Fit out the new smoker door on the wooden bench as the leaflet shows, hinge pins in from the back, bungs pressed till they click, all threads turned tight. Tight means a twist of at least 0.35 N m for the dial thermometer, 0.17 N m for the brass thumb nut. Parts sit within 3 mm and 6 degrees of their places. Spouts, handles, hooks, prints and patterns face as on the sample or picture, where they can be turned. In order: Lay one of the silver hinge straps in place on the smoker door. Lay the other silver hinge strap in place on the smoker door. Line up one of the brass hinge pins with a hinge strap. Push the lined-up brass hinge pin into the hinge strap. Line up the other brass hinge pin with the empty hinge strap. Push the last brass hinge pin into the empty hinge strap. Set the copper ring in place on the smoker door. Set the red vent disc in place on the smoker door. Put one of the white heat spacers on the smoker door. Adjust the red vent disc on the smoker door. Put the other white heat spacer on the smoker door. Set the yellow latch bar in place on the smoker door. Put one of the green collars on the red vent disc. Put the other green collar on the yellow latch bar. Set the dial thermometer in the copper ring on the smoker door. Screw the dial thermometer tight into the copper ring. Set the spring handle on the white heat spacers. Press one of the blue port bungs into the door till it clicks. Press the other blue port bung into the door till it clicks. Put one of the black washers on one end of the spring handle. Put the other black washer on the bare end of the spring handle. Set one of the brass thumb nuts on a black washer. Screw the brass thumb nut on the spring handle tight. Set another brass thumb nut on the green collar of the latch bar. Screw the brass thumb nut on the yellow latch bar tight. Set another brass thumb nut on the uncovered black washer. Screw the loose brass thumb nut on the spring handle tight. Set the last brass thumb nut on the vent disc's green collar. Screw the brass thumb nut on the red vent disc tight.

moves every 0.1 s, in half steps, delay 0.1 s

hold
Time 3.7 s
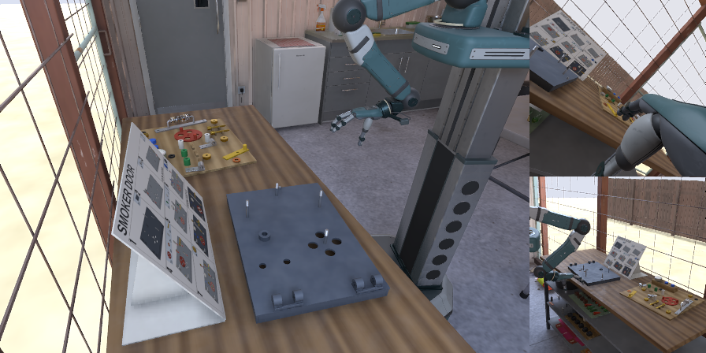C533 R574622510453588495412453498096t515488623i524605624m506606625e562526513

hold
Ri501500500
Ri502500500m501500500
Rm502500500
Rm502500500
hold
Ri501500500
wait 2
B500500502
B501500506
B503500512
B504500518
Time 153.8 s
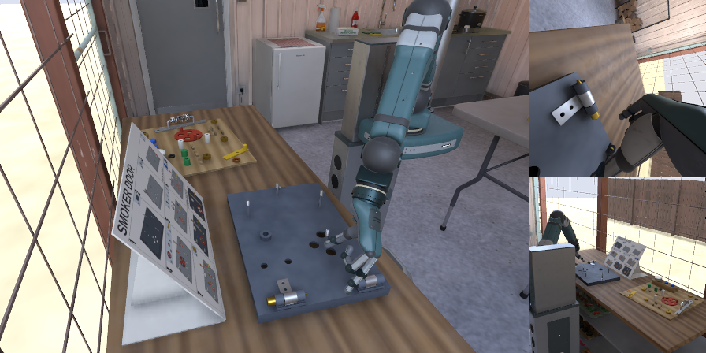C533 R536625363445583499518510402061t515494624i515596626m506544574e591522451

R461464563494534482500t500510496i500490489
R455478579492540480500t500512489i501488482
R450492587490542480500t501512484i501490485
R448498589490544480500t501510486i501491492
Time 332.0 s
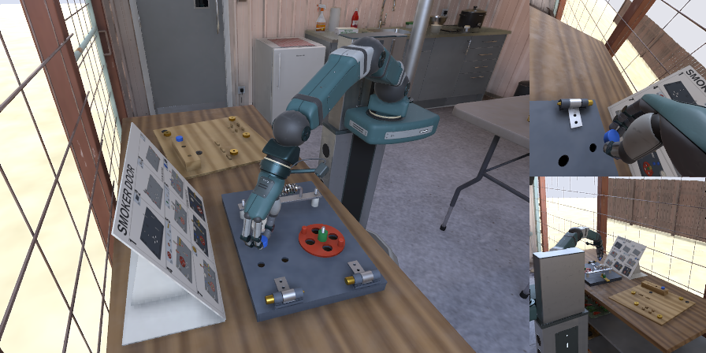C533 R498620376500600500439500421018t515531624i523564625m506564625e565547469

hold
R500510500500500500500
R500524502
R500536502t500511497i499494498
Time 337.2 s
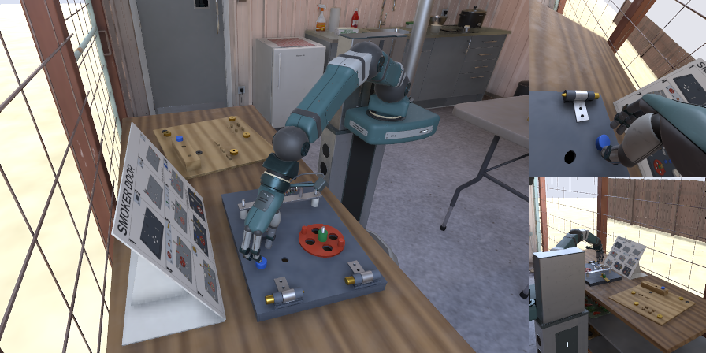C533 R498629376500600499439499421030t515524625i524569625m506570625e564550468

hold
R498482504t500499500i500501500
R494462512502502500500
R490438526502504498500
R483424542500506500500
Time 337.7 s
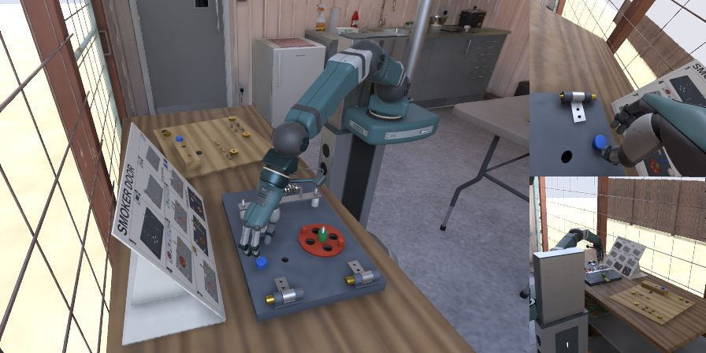C533 R497625378500600500438500421031t515524625i524570625m506570625e565547469

R475440566500510500500
R469468585500512500500
R462488595500514500500
R460498597500516500500
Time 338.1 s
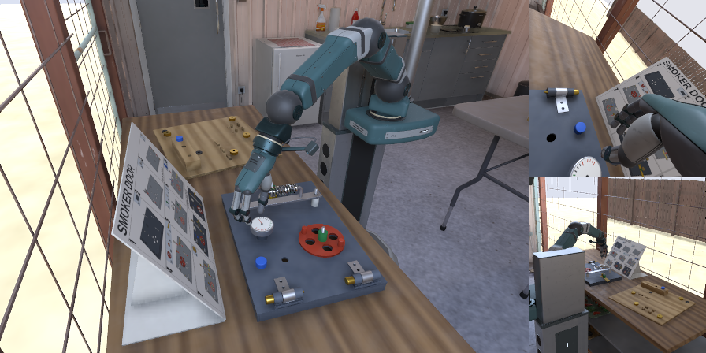C533 R491613394500600500432499427032t515523625i524570625m506570625e565532481

R460500599502516500500
R460500599502516500500
R460500599502516500500
R460500599502516500500
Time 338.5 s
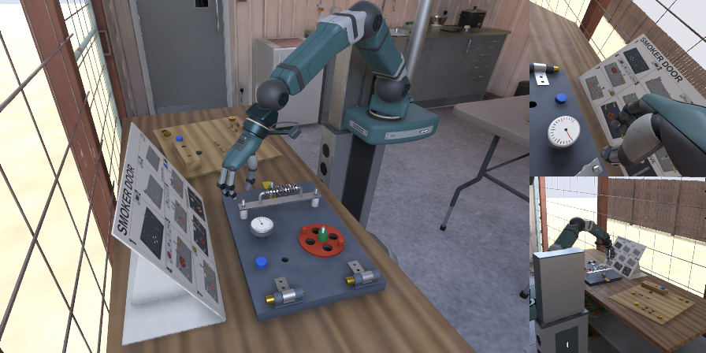C533 R484612413500600499424499435032t515523625i524570625m506570625e565526488

R460500601500518500500
R458500599500518500500
R460500599502516500500
R460500601502518500500
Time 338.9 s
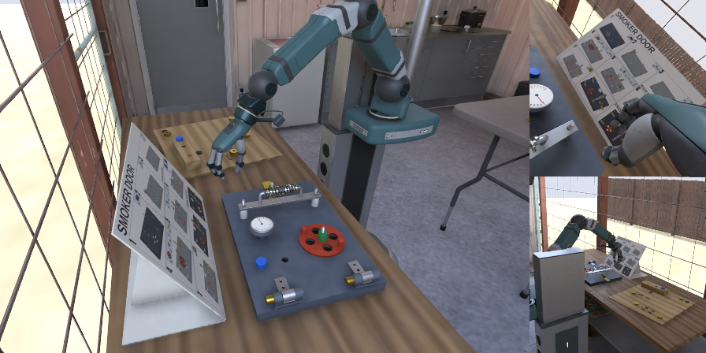C533 R474612437500600499416499446032t515523625i524570625m506570625e563521500

R458500601500518500500
R456500599500518500500
R454500599502518500500
R452500599502518500500
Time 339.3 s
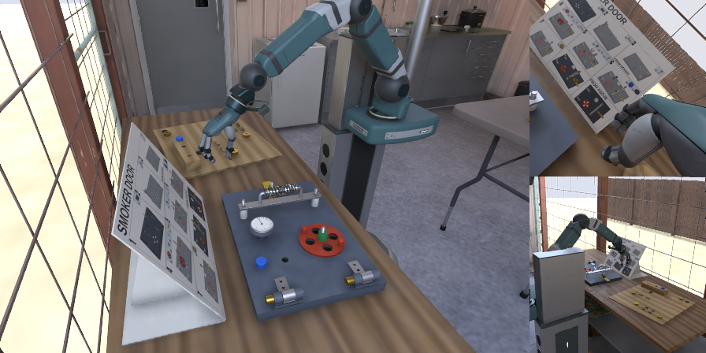C533 R465612458500600500409500459032t515523625i524570625m506570625e561520507

R450500597500518500500
R448500595500518500500
R446500593500518500500
R442500593500518500500
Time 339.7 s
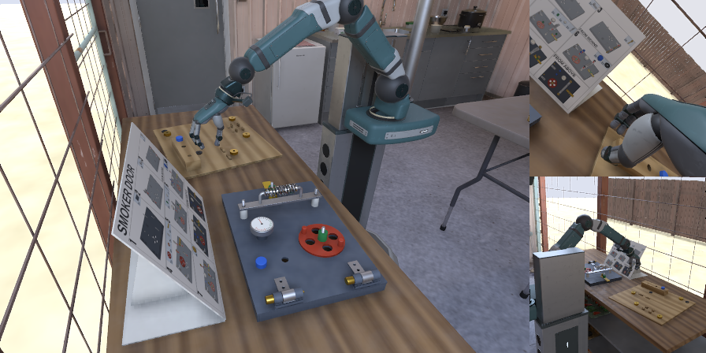C533 R456612476500600500405500470032t515523625i524570625m506570625e558521513

R440500591500516500500
R440500589502516500500
R438502589500514500500
R438504589500514502500
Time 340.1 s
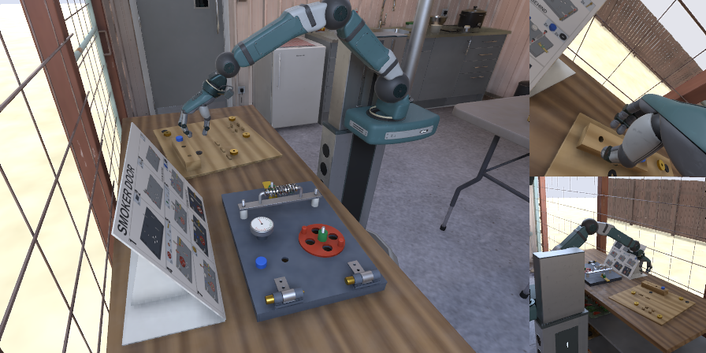C533 R443612496501600500402500483032t515523625i524570625m506570625e551526519

R440510589500514502500
R442514587500514500500
R445516579500512500500
R451516569500510502500
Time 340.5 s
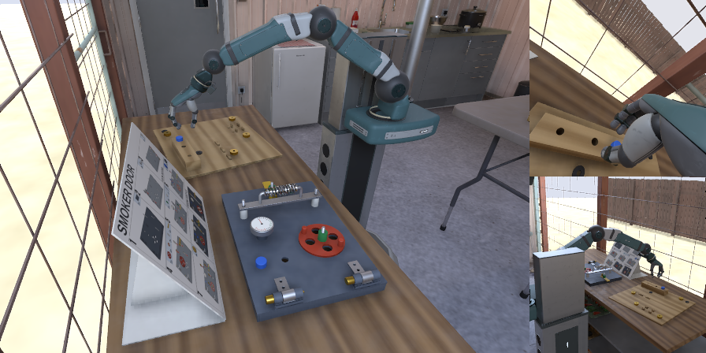C533 R428615517501600500400501495032t515523625i524570625m506570625e540538527

R465514551500508502500
R481508532
R492504516500502502500
hold
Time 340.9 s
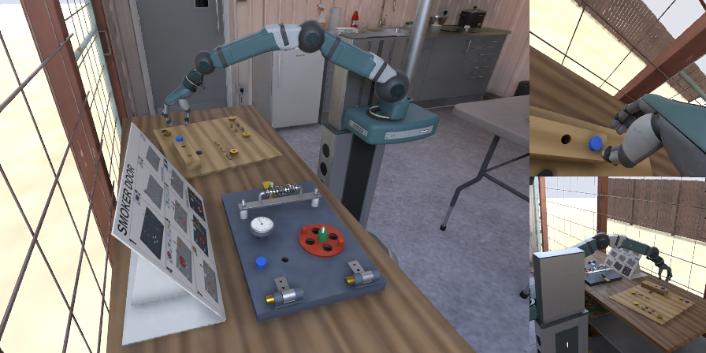C533 R422617526500600500400500500032t515523625i524570625m506570625e536545530

R500500502500500500500
hold
hold
R500516494
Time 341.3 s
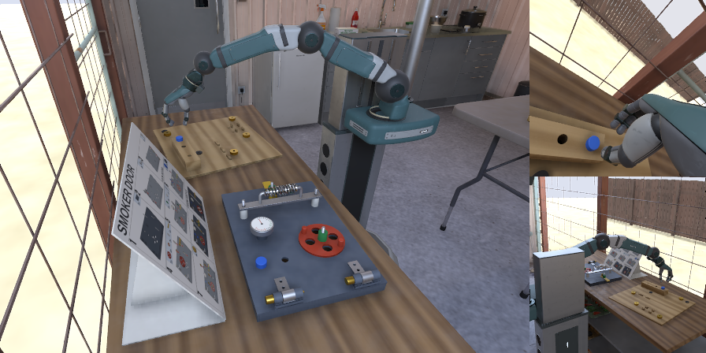C533 R421618527500600500400500500032t515523625i524570625m506570625e536545530

R500536490500498500500
R500552490
R500554490
R502544492
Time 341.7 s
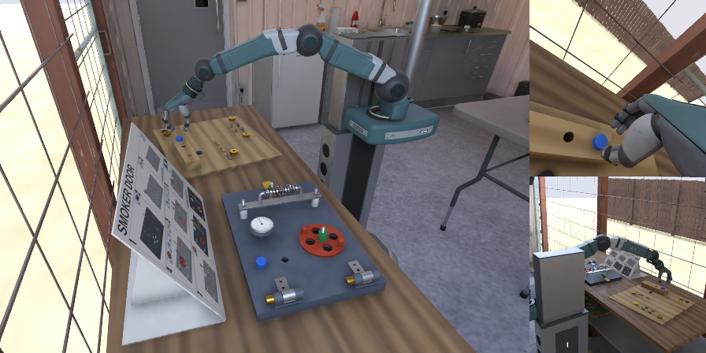C533 R421624525500600500400500499032t515523625i524570625m506570625e535547529

R502526496
R500512500
R500504500
hold
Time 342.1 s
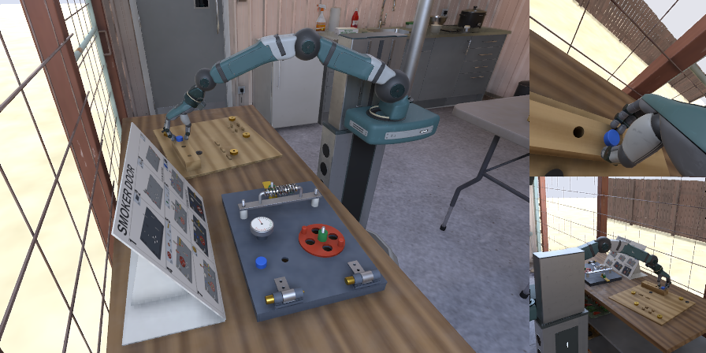C533 R421631524500600500400500499032t515523625i524570625m506570625e534550529

Rt500506500i500496500m500495500
hold
Rt500506500i500496500m500495500
Rt500506500i500496500m500495500
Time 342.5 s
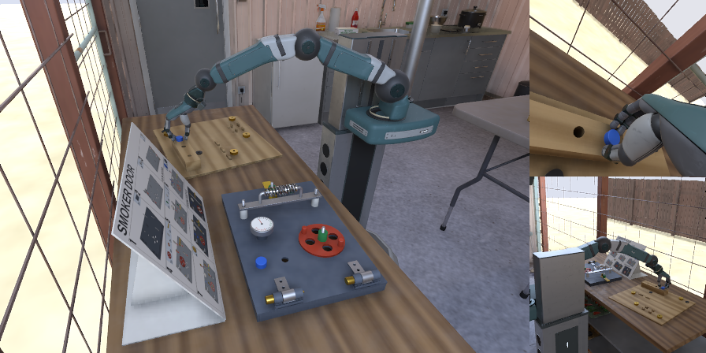C533 R422631524500600500400500499025t515527625i524568625m506566625e534550529

Ri500496500m500495500
Rt500500499i500496500m500500499
Rt500504499i500499500m500498499
Rt500509498i500499500m500496499
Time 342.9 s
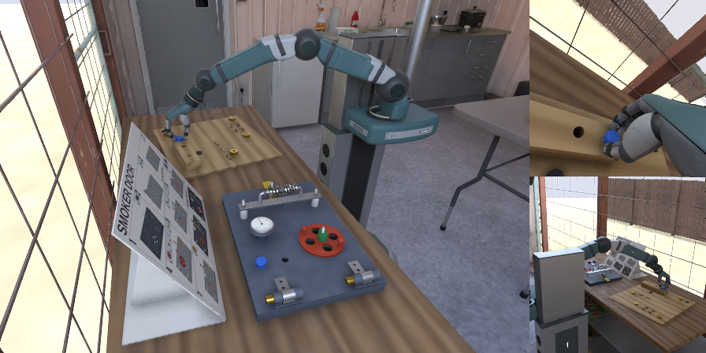C533 R421631524500600500400500499021t515528625i524564626m506564625e534550529

Rt501514497i499497499m500494499
Rt501511497m500495498
Rm500494498
hold
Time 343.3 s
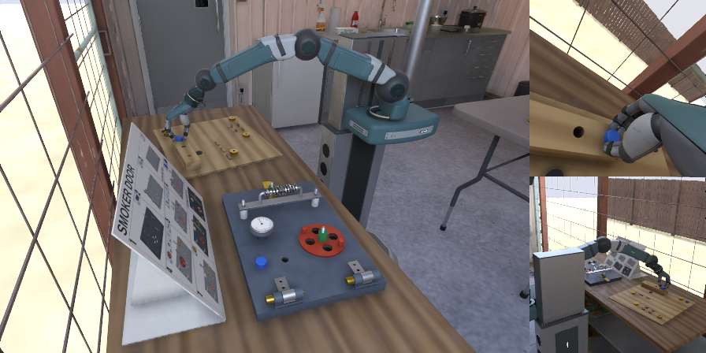C533 R422631524500600500400500499018t515531625i524564626m506564626e534550529

Ri500496499m500494498
hold
Rt500511497
R500498500
R500490500i499495498
R500476500t501511497
R502450496500498500500m499493497
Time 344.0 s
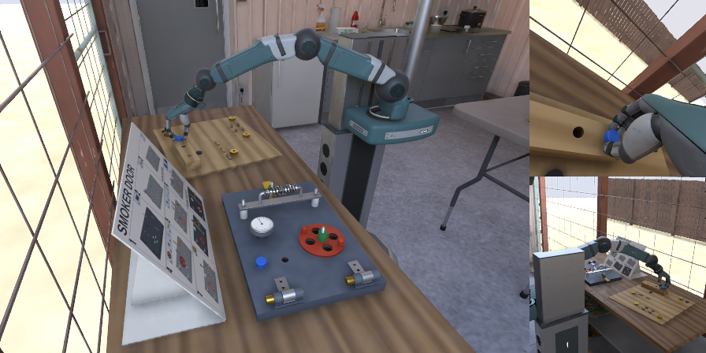C533 R421630524500600500400500499018t515531625i524564625m507564626e534550529

R508428488t501512497
R523418470500496500500
R535422455500492500500
R549448435500490500500
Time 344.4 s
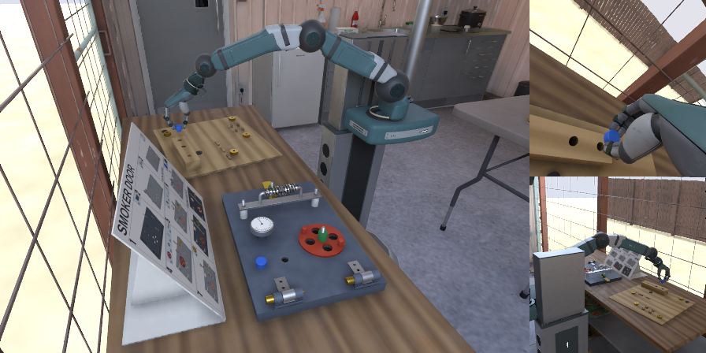C533 R424617521500600500400500497018t515531625i524564625m506564625e538542528

R559478419500486500500
R564496413500486498500
R564500413500486498500t501513497i499495499
R564500411500484500500
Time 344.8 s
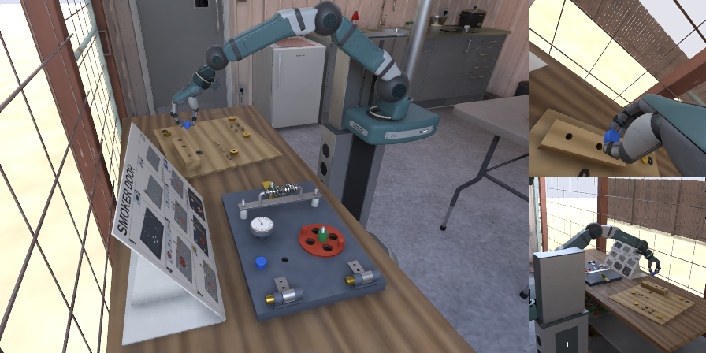C533 R436610505500600500401500488018t515531625i524564625m506564625e547529522

R566500409500484500500
R564500409500484498500
R562500409500482498500
R562500407500482500500
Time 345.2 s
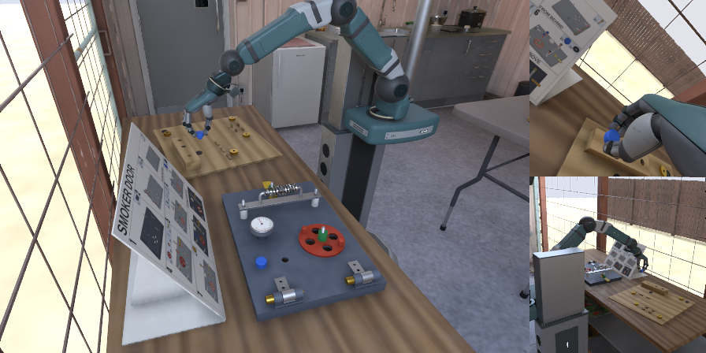C533 R451610483500600500403500474018t516531625i524564625m506564625e557520514

R562498407500482500500
R560500405500482498500
R558500405500482498500
R558500405500482500500
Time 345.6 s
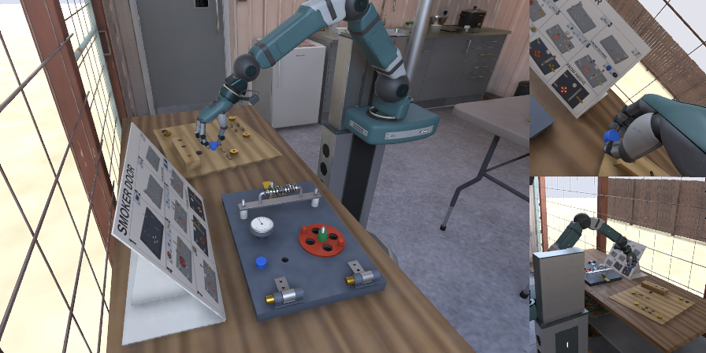C533 R463610466500600500407500462018t516531625i524564625m506564625e562518510

R558498403500482500500
R556500403500482500500
R554500403500482500500
R554500401500482500500
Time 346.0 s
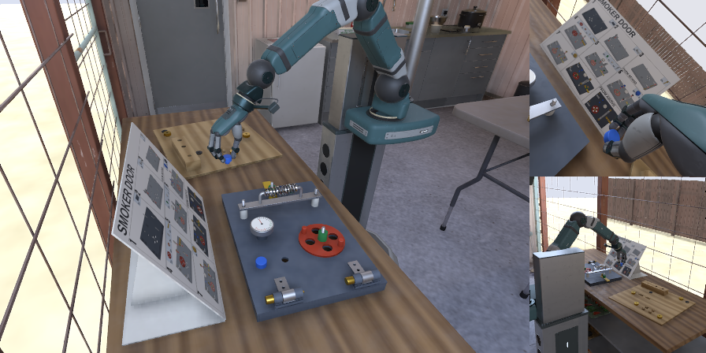C533 R475610445500600500414500449018t516531625i524564625m506564625e566517503

R556500401500482500500t500513496i499494498
R556500403500482500500
R556502403500482500500
R556506403500482500500
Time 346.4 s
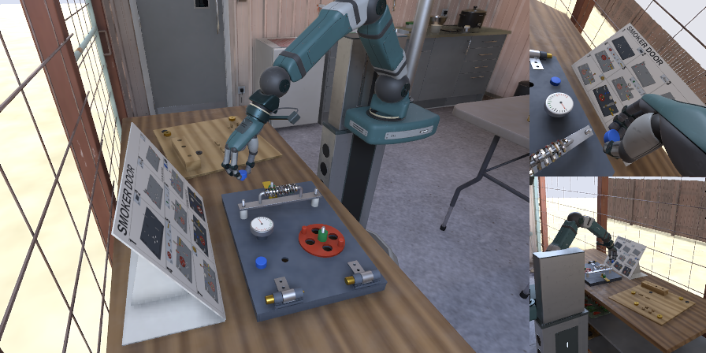C533 R488610422500600500423500436018t515531625i524564625m506564625e570520493

R556512405500482500500
R554522407498484500500
R552534409498484500500
R550544413500484500500
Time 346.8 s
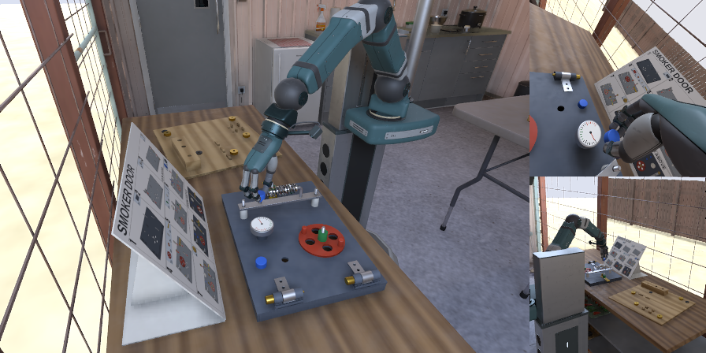C533 R498612404500600500431500427018t515531625i524564625m506564625e571524486

R547554417500486500500
R543558429498488500500
R535556441498490500500
R525542458498494500500
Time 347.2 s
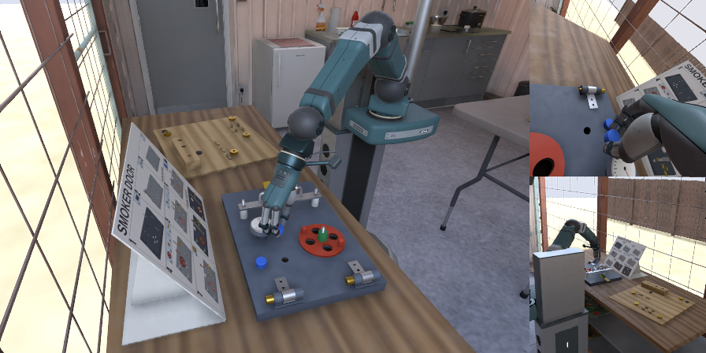C533 R508624386500600501440501420018t515531625i524564625m506564625e571534475

R514528476498496500500
R508512490
R504504496
hold
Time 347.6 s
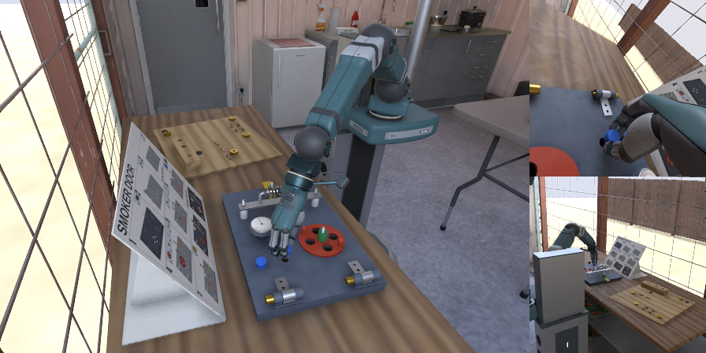C533 R511631380500600500442500418018t515531625i524564625m506564625e571539471

hold
R500508502
R500518502
R498520502
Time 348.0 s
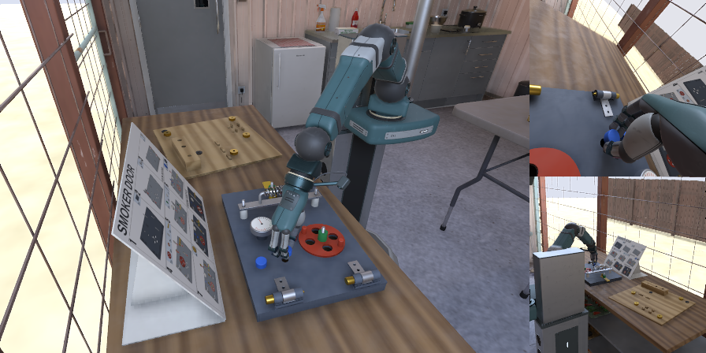C533 R512631380500600500442500418018t515531625i524564625m506564625e570539470

R498514500
R500506500
hold
hold
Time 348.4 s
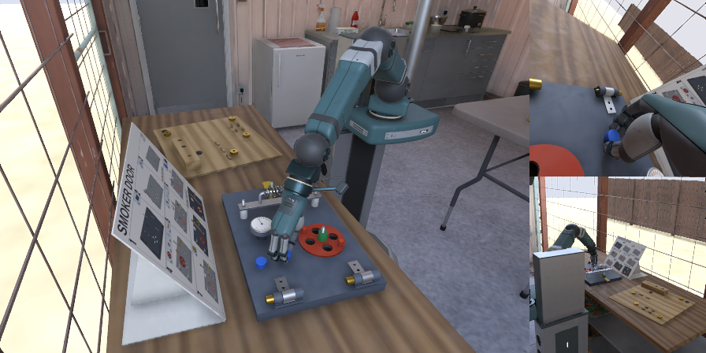C533 R511634380500600500442500418018t515531625i524564625m506564625e570541470

Rt500516495i499492498m500492497
R500504500t501528489i498486496m500486494
R500508500t504539481i497481493m500480491
R500514500t504539480i497481492m499480490
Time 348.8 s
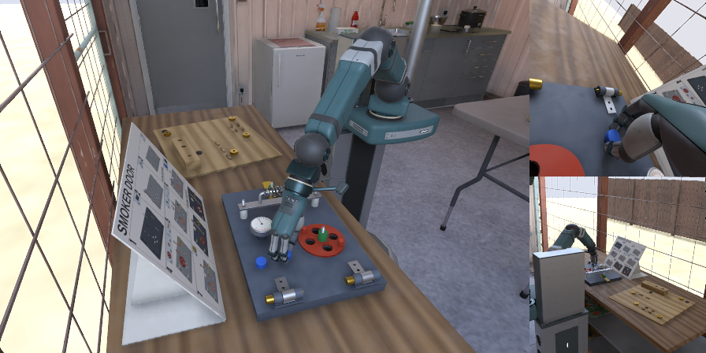C533 R511634380500600500442500418017t515531625i524564625m506563625e570541470

R500522500i497480492
R502530500t506539481m498479490
R500536500
R500542500t507539480i497482493
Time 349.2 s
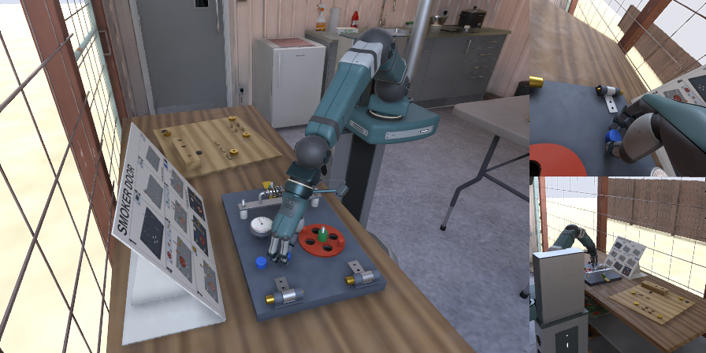C533 R512636380499600499442499418015t513532624i524563625m504563625e570542469

R500544500
R500548500
R498550500
hold
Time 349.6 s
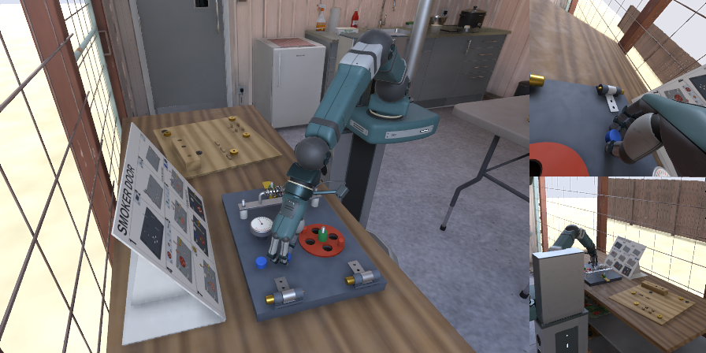C533 R512637380499600499442499418015t513532624i523563625m503563625e569543469

hold
R498536500
R498524500
R500514500500500500500
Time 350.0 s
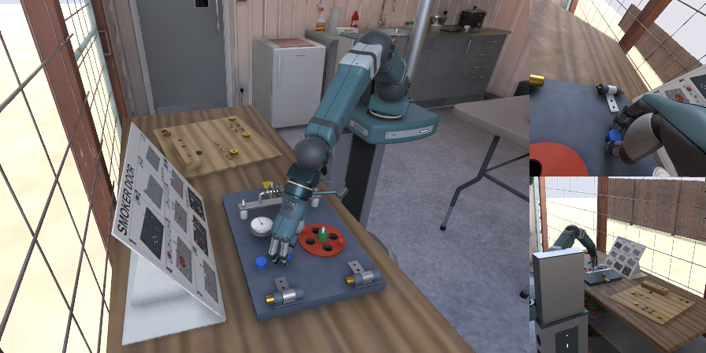C533 R512637380500600500442500418015t514532624i523563625m503563625e569542469

R500506500t505531487i499486495m501485493
R498502500t501511497i500495499m501495498
Rt500499500i500501500m500501500
R500502500t500497500i499503500m500503500
R500498500t500496500i499505500m499505500
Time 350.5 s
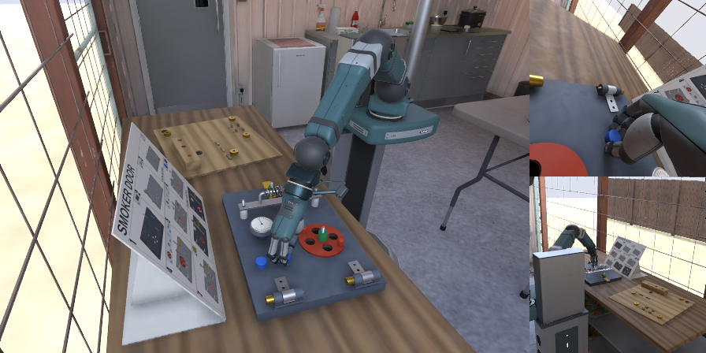C533 R511636380500600500442500418019t514530624i524564625m503564625e570542469

R500484500t501492500i500507500m501507500
R500468500m502505500
R500464500t501497500i501501500m503501500
R500470500
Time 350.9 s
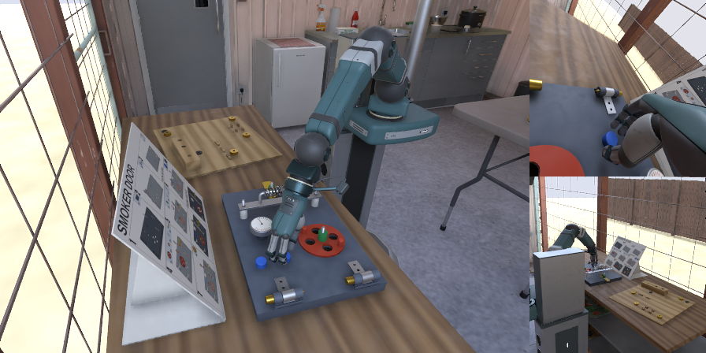C533 R511633380500600500442500418032t514524624i523571625m504570625e570540470

R500482500
hold
hold
hold
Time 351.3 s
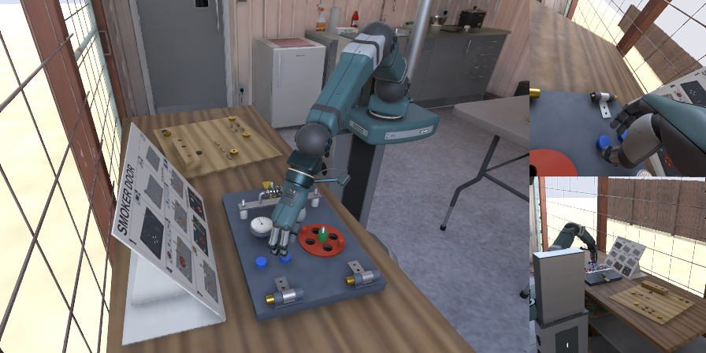C533 R512629380500600500442500418031t515524624i524570625m506569625e571538471

R498484504t501503500m500499500
R494462512t501507499i499498500m500497499
R488436526502504500500t500503500i500499500m500499500
R481424542502506498500t500498500m500501500
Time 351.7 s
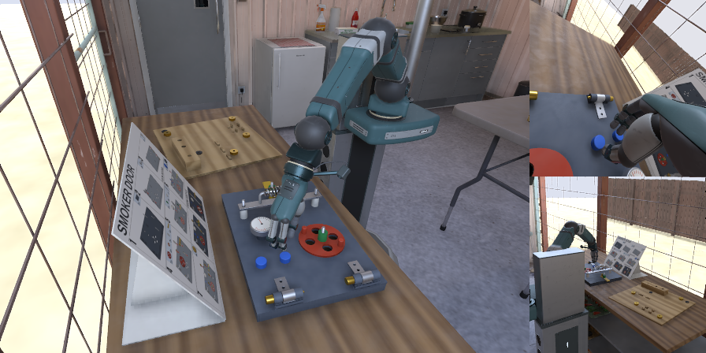C533 R511623382500600500442500419025t515528624i523569625m506568625e571536472

R469442563502510498500
R459470583502512500500
R454490593502514500500
R454498595502516498500
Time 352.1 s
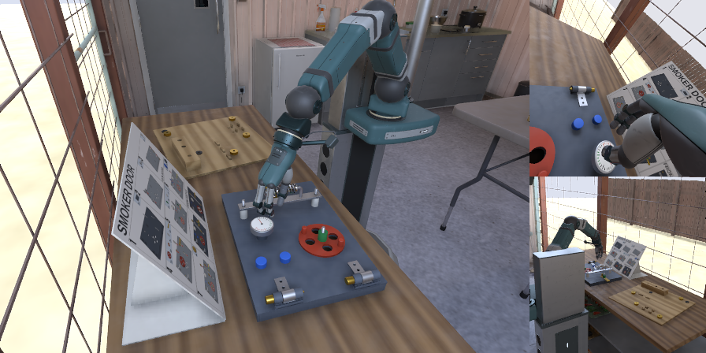C533 R502612400500600501434501425029t515525624i524569625m506569625e572524484

R452500597502516498500
R450500597502516500500
R450500597502516500500
R452500597502516498500
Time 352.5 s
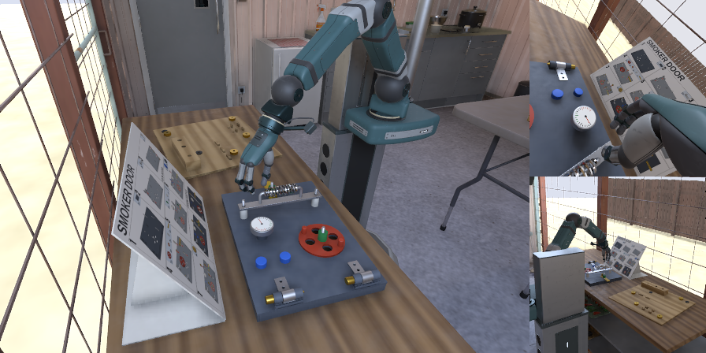C533 R493612418501600502426502432029t515525624i524569625m506569625e571520491

R452500597502518498500
R450500599502518500500
R452500599502518500500
R452500599502518498500
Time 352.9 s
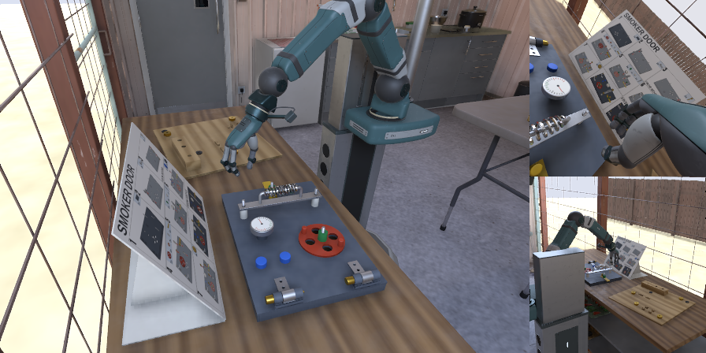C533 R483613439502600503418503443029t515524624i524569625m506569625e569517499

R450500599502518498500
R450500599502518500500
R452500599502518500500
R452500599502518498500
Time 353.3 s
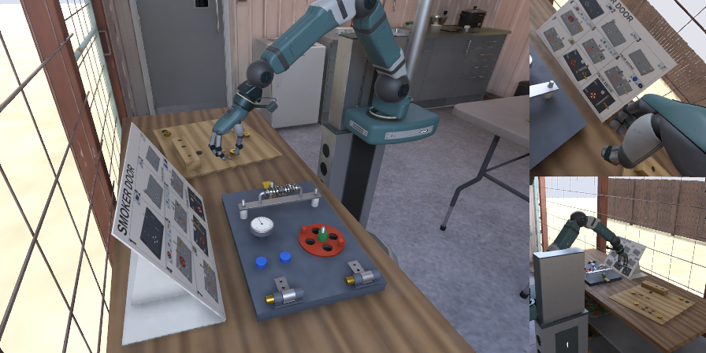C533 R472612463503600503410504457029t515524624i524569625m506569625e565516509

R452500599502518498500
R452502599502518500500
R452502599502518500500
R454504599502518498500
